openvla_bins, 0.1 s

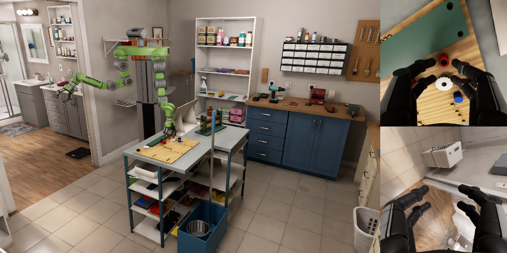R -1143 -243 2222, -56 81 -16, -55 -51 -66, 53, tips 19 -34 146, 18 35 146, -18 35 146, -18 -34 146. L -175 84 2197, -1 94 35, 85 -18 50, 28, tips 18 22 147, 18 -22 146, -18 -22 146, -18 22 146. Base. Camera 896, 1 -94 -35

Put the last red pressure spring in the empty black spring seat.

128 128 128 128 128 128 108 128 128 128 128 128 128 128 128 128 128 128 128 128 129 129 128 128 128 57 128 128 128 128 128 128 128 128 128 128 128 128 128 128 128
